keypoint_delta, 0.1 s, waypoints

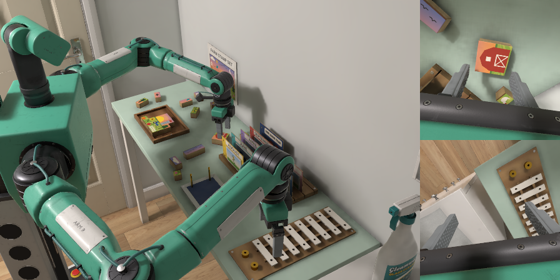R 97 784 736, 0 100 0, -15 0 99, 110. L -4 948 1441, 0 100 0, 41 0 91, 65. Base. Camera 1004, -3 57 82, 100 6 0

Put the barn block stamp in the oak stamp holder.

R500500500 L500517501 B500500500
